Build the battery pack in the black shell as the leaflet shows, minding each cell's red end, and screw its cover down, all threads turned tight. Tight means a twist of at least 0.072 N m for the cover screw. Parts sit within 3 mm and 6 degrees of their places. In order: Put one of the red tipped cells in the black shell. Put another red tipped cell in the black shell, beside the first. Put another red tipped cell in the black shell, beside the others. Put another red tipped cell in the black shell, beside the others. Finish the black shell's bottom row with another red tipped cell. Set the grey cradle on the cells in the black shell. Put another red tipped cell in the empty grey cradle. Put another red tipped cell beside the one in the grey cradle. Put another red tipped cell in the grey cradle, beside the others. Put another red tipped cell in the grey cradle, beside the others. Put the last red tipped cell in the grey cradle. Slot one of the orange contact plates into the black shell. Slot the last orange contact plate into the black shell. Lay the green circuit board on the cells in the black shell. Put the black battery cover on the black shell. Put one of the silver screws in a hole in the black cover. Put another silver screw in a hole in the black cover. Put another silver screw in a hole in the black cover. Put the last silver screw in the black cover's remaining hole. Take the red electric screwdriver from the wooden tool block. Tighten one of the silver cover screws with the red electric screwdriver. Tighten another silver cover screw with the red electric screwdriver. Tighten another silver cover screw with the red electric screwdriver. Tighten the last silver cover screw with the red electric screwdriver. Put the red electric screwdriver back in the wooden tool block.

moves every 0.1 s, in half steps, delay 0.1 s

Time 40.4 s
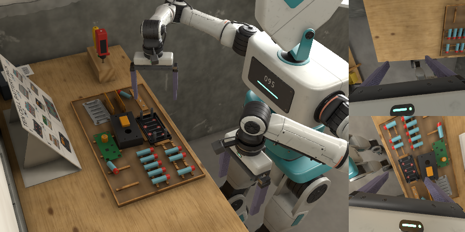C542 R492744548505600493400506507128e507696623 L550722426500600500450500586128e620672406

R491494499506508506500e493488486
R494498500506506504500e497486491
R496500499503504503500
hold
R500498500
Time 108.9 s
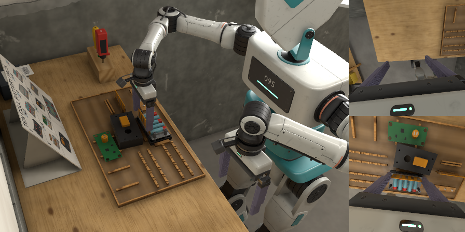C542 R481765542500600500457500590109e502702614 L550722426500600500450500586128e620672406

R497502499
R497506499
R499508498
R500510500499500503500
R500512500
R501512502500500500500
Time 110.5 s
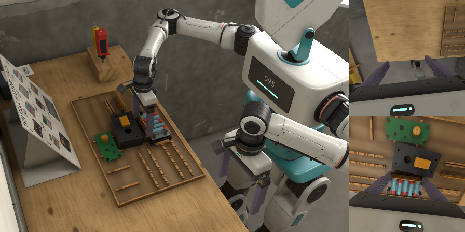C542 R481772542499600500457500590109e502704614 L550722426500600500450500586128e620672406

hold
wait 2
R500500500500500500510
R500500500500500500509
hold
hold
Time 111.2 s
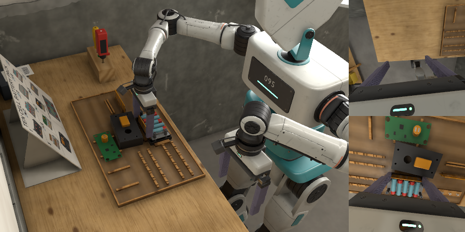C542 R481773542499600500457500590115e503704614 L550722426500600500450500586128e620672406

hold
hold
R500488500
R500464500
R494452508
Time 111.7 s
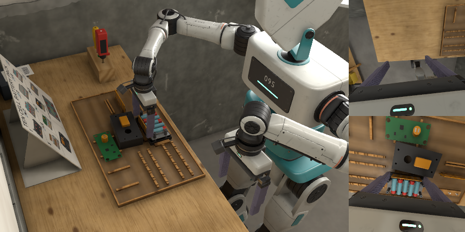C542 R481771542499600500457500590118e503704614 L550722426500600500450500586128e620672406

R487460524
R471476546501498497500
R457496570
R448512588500500500500
R444516594
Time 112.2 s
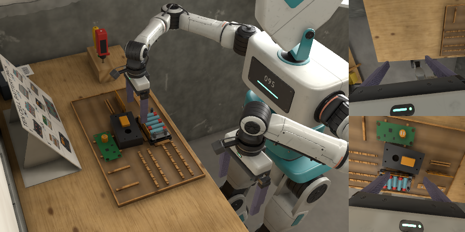C542 R474764554500600500456500590118e506702620 L550722426500600500450500586128e620672406

R444516594e528496543
R443516592
R450512581501502502500
R464510561
R476506536
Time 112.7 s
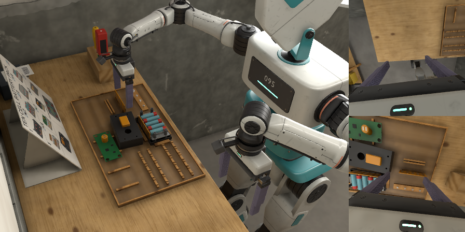C542 R460768577500600499456501590118e513702631 L550722426500600500450500586128e620672406

R490502514
hold
hold
R500520500
R501538502
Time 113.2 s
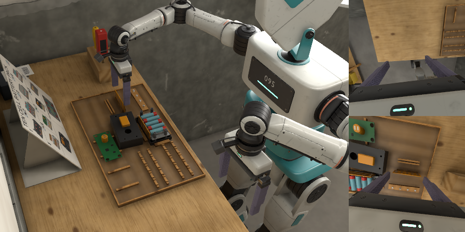C542 R458769582499600500457500590118e514702632 L550722426500600500450500586128e620672406

R501530502
R500510500500500500486
hold
R499500498
hold
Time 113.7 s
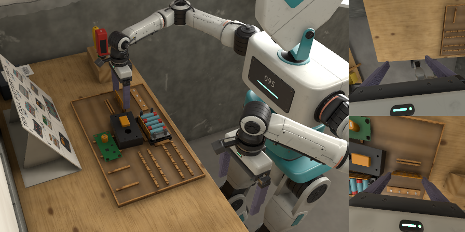C542 R458774582499600500457500590109e514703632 L550722426500600500450500586128e620672406

R500496500
R500474500
R505448496
R524438483
R546442469
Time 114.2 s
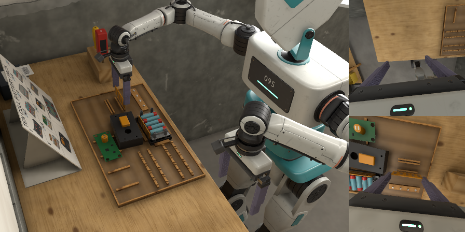C542 R459767581499600500457500590109e514702632 L550722426500600500450500586128e620672406

R570460452501500497500
R587480440
R593490434
R595492433e490492489 Le500500500
R596492435e485490482
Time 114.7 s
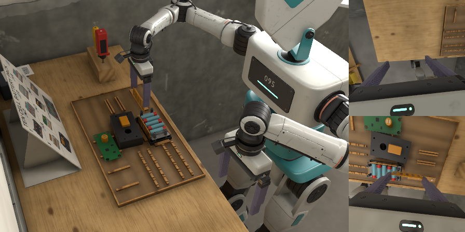C542 R480759566499600500457499590109e514701632 L550722426500600500450500586128e620672406

R590492437e478496474
R577504446e479496471
R558518461e483498474
R530532477e489512487
R510540492e497514497
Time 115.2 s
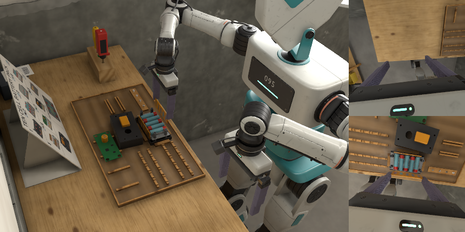C542 R499759552499600500457499590109e509699626 L550722426500600500450500586128e620672406

R502528499
R500510500
hold
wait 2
R502502499
R503506497
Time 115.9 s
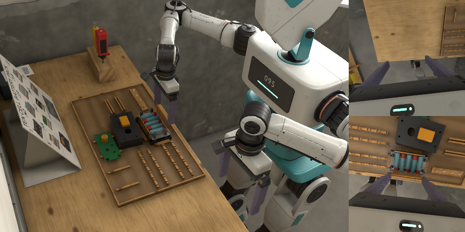C542 R501765551500600500457500590109e509701626 L550722426500600500450500586128e620672406

R501508497
R500510500
R500512500
R500512500
R500510500
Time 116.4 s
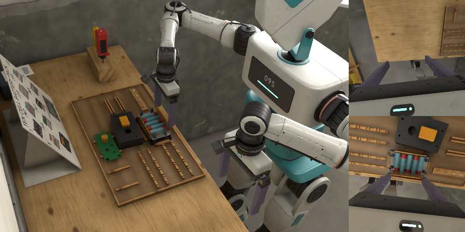C542 R501767551500600500457500590109e509702625 L550722426500600500450500586128e620672406

R500510500
R498510501
R498510501
R500508500
R502506499
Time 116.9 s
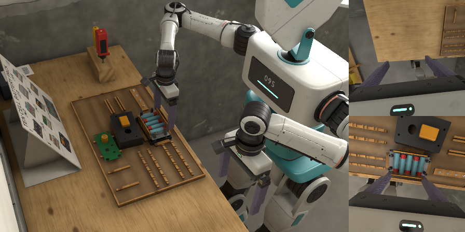C542 R501771551500600500457500590109e509703626 L550722426500600500450500586128e620672406

R502506499
R500508500
R497510499
R497510499
hold
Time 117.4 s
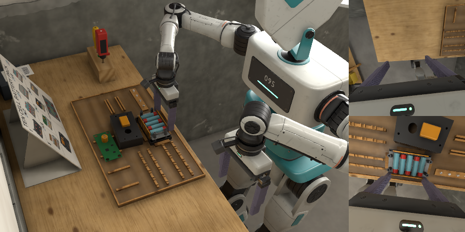C542 R501773551500600500457500590109e509703625 L550722426500600500450500586128e620672406

hold
R500500500499500498510
R500500500499500498509
R500502500500500500500
hold
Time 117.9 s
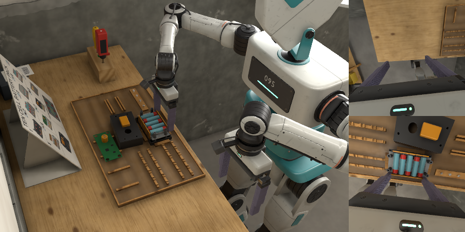C542 R501773551501600500457500590109e509704625 L550722426500600500450500586128e620672406

hold
hold
R500496500
R500474500
R497452499500500500460
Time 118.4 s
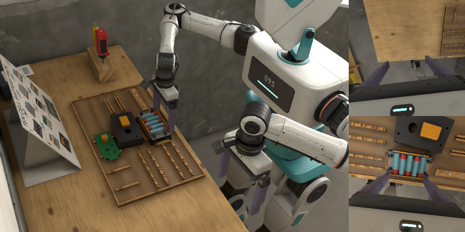C542 R501772551500600500457500590118e509704625 L550722426500600500450500586128e620672406

R480452490501498502460
R457464481501498502460
R429482467500500500460
R407500458500500500460e469496447
R395508454500500500460e468498437
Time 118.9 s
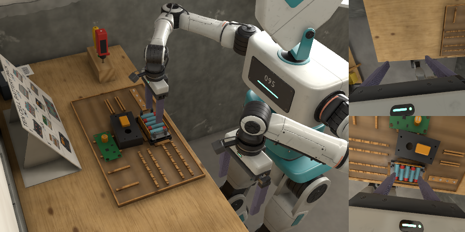C542 R489763545500600500456500590072e506701620 L550722426500600500450500586128e620672406

R393508453498500501472e470500432
R392506451499500503500
R393506453
R398510455
R408512460
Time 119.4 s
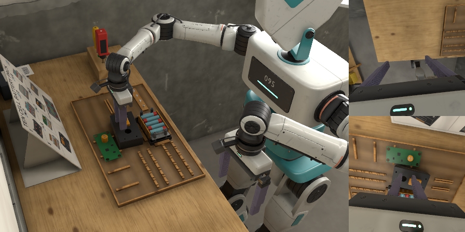C542 R459765532501600500456500590033e497701600 L550722426500600500450500586128e620672406

R435522472
R465534485
R485526494
R496510499
hold
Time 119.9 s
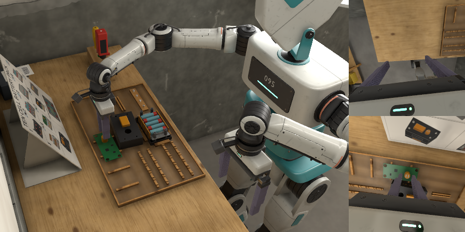C542 R447771527500600500456500590033e495703585 L550722426500600500450500586128e620672406

hold
R498514501500502500500
R497528503
R499532503
R500528500
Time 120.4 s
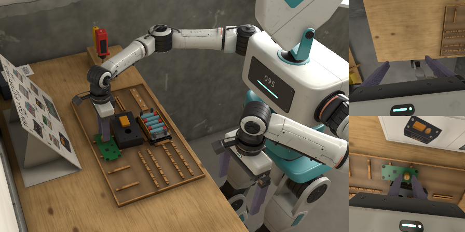C542 R447775528500600500457500590033e495705585 L550722426500600500450500586128e620672406

R499518498
R500508500500500500484
R500502500
hold
hold
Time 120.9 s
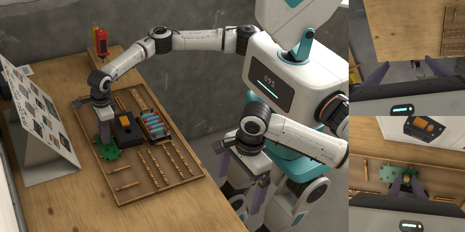C542 R447778528500600500457500590023e496707585 L550722426500600500450500586128e620672406

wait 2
R500494500
R500468500
R503440501
R517432511
R536442524
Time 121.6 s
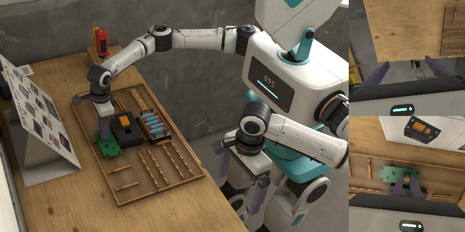C542 R447771527500600500457500590021e495704586 L550722426500600500450500586128e620672406

R566464543
R592484559
R606492567e528496605
R610494568e535496594
R605496563e538498586
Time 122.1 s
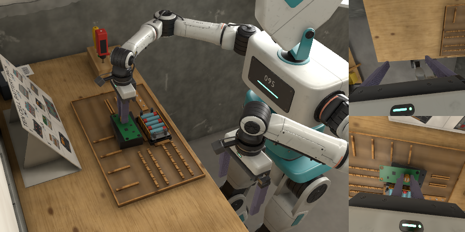C542 R464762538498600499457500590021e500700608 L550722426500600500450500586128e620672406

R592502557e538500572
R562518540
R533532520501500497500
R513524508
hold
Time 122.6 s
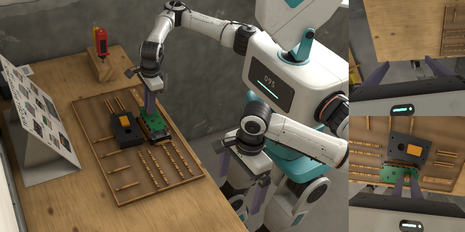C542 R487764552499600500457500590021e508701625 L550722426500600500450500586128e620672406

hold
R499500498
R499504498
R499508498
R500510500
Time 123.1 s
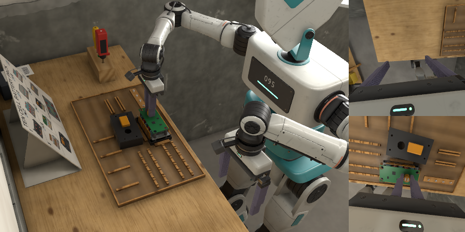C542 R488767552500600500457500590021e508701625 L550722426500600500450500586128e620672406

R500510500
R500510500
R500508500
hold
hold
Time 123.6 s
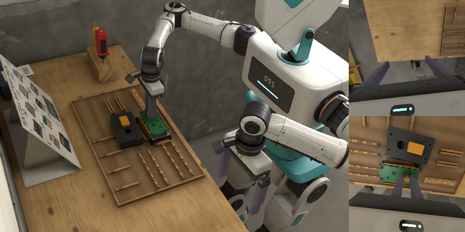C542 R488769552500600500457500590021e508702625 L550722426500600500450500586128e620672406

R500500500500500500512
hold
hold
hold
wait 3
R500480500
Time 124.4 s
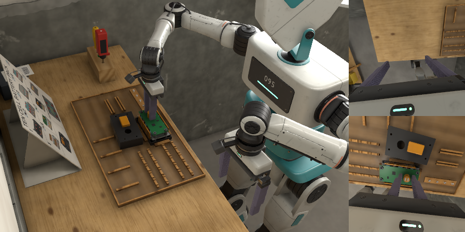C542 R488769552500600500457500590033e508702625 L550722426500600500450500586128e620672406

R500454500500498500507
R495450498500488500500
R485464494500474500500
R476486491500454500500
R464506487500434500500
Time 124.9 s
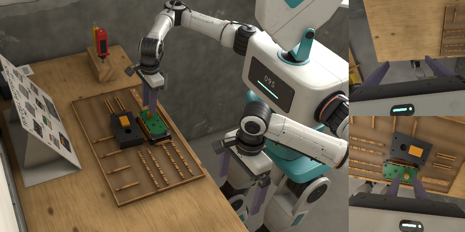C542 R486760552500600500448500585040e508700624 L550722426500600500450500586128e620672406

R457516485500424500500
R455518486501422502500e485502476
R457518485501420502500e485500476
R456518483501420502500e486502473
R457516485500422500500e486504473
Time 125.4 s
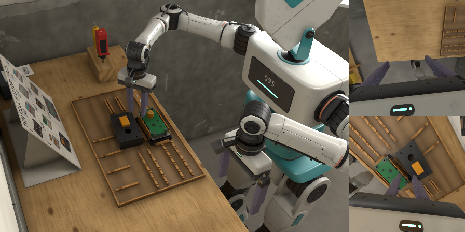C542 R476763549500600500408500539040e504701617 L550722426500600500450500586128e620672406

R457516487500424500500
R466514488499438503500
R476510491499456503500
R486504496501474502500
hold
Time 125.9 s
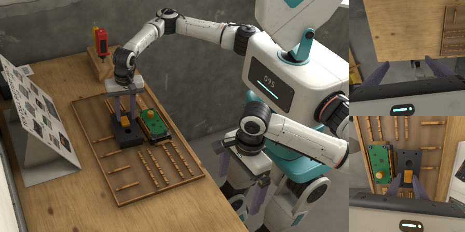C542 R465767545500600500405500470040e501702611 L550722426500600500450500586128e620672406

hold
R500500500
hold
R500504500
R500520500
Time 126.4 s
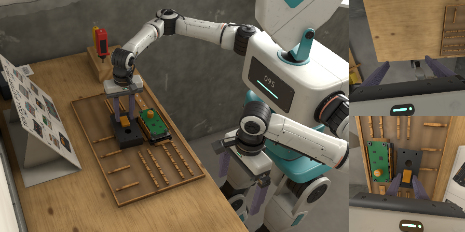C542 R464767545499600500406499466040e501702610 L550722426500600500450500586128e620672406

R500528500499500498500
R499520498
R499508498500500500483
hold
hold
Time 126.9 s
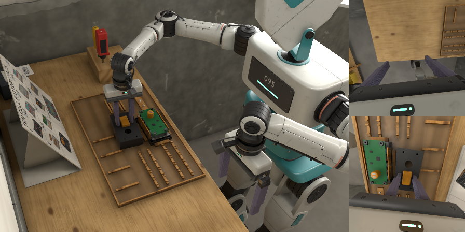C542 R464772544500600500406500466040e501704610 L550722426500600500450500586128e620672406

hold
hold
hold
R500492500
R503466501
R504438501500506500500
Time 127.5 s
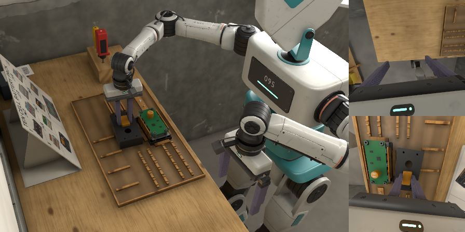C542 R464770545500600500406500466029e501704610 L550722426500600500450500586128e620672406

R508422499500522500500
R512424498500542500500
R520450497500560500500
R525476498499574498500e501488504
R527490499499578498500e505490507
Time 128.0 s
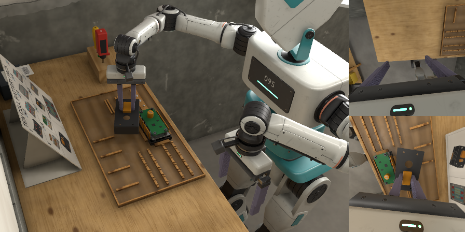C542 R468754544499600500400499503029e501698611 L550722426500600500450500586128e620672406

R527494499500580500500e503494508
R525494498500580500500e502500506
R525494498499580498500e502496506
R527498499499580498500e505496509
R527494497500580500500
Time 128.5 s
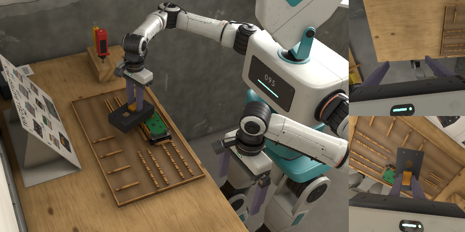C542 R475752544500600500431500572029e502697613 L550722426500600500450500586128e620671406

R527492497500580500500
R527492497499578498500
R527496499499578498500
R525494498500580500500
R525494498500580500500
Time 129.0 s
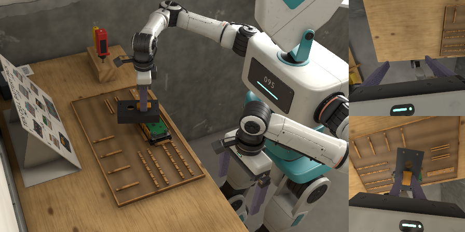C542 R482750543500600499500501600029e503696614 L550722426500600500450500586128e620672406

R527494497499580498500
R527494497499580498500
R527494497502580499500
R525494498502578499500e501488502
R523500498500570500500
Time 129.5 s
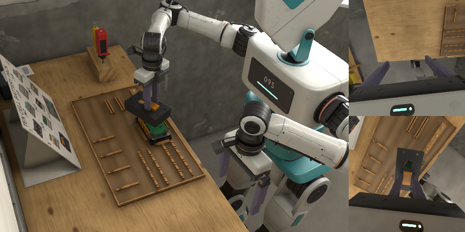C542 R489749542500600500564500577029e503695615 L550722426500600500450500586128e620672406

R519520500499552498500
R511538501499534498500
R504546499
R502544499500504500500
R500526500
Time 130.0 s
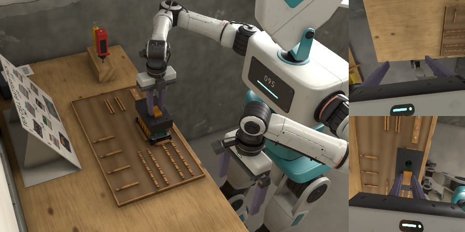C542 R493757542500600500590500543029e504696616 L550722426500600500450500586128e620672406

hold
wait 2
R500500500
R498504501
R498510501
R500512500
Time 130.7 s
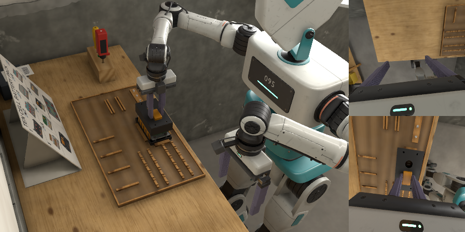C542 R493759542500600500590500543029e504698616 L550722426500600500450500586128e620672406

R500510500501500502500
R500510500
R500510500
R500510500
R500510500
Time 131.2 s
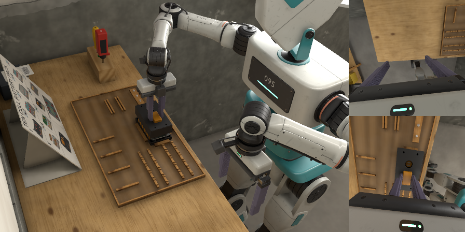C542 R493763542499600500590501543029e504699616 L550722426500600500450500586128e620672406

R500512500
R500512500
R500510500
R500510500
R500510500
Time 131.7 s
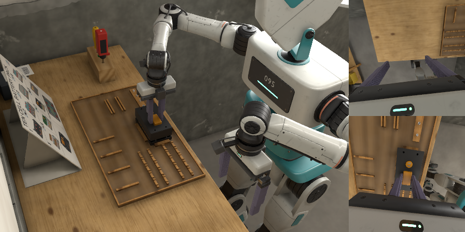C542 R493766542499600500590501543029e504700616 L550722426500600500450500586128e620672406

R500510500
R500508500
hold
hold
R500502500500500500511
hold
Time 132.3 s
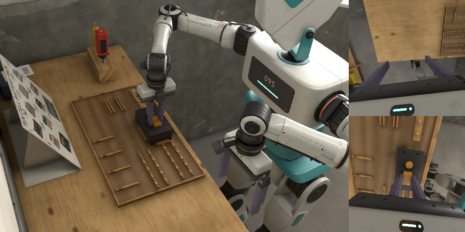C542 R493768542499600500590501543029e504701616 L550722426500600500450500586128e620672406

hold
hold
R500490500
R499464503
R494452515500500500475
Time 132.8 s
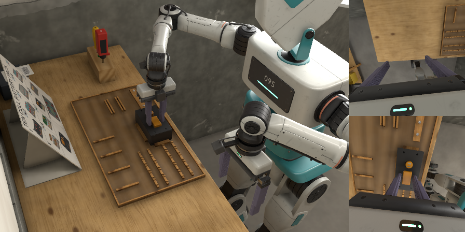C542 R493766542499600500590501543040e504701616 L550722426500600500450500586128e620672406

R483470544
R472496573
R462514598
R458526610
R460536609
